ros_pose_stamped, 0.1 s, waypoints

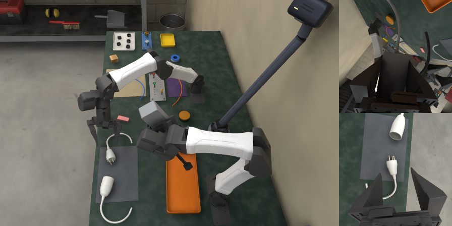R 497 68 91, 3 53 -85, 95 25 19, 75. L 243 109 193, -7 -88 -48, 87 18 -45, 62. Camera 345 660 1037, -10 -61 -79, -99 9 6
right_pose: {position: {x: 0.4968, y: 0.0683, z: 0.0911}, orientation: {x: -0.567, y: -0.777, z: -0.232, w: 0.147}}
right_gripper: {position: 0.0748}
left_pose: {position: {x: 0.2430, y: 0.1091, z: 0.1934}, orientation: {x: 0.453, y: 0.731, z: -0.453, w: 0.235}}
left_gripper: {position: 0.0619}

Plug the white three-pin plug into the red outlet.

right_pose: {position: {x: 0.4968, y: 0.0683, z: 0.0851}, orientation: {x: -0.563, y: -0.777, z: -0.239, w: 0.148}}
right_gripper: {position: 0.0550}
left_pose: {position: {x: 0.2430, y: 0.1098, z: 0.1927}, orientation: {x: 0.452, y: 0.731, z: -0.453, w: 0.235}}
left_gripper: {position: 0.0522}
